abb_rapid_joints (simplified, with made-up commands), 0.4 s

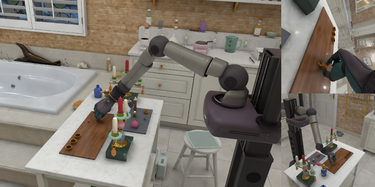R joints 21 78 -7 64 -95 -42 13, 698 -173 850, 45 -21 -87, 41 91 0, 9, tips 15 28 124, 16 60 125, 6 44 70, -10 40 62, -21 39 56. Torso joints 820. Base. Camera 311 981 1602, 12 -89 -44, -99 -15 4
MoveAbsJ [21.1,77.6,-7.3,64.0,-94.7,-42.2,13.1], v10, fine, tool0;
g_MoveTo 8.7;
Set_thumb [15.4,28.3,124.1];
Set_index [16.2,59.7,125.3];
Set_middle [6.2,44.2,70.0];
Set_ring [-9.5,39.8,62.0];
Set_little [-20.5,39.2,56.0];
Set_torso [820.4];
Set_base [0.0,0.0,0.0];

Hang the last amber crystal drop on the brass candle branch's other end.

MoveAbsJ [16.5,63.9,-13.4,75.2,-100.9,-45.0,34.2], v200, fine, tool0;
g_MoveTo 0.0;
Set_thumb [16.1,36.2,122.3];
Set_index [16.8,53.6,123.4];
Set_middle [6.3,44.2,65.6];
Set_ring [-9.5,39.8,59.5];
Set_little [-20.6,39.7,53.7];
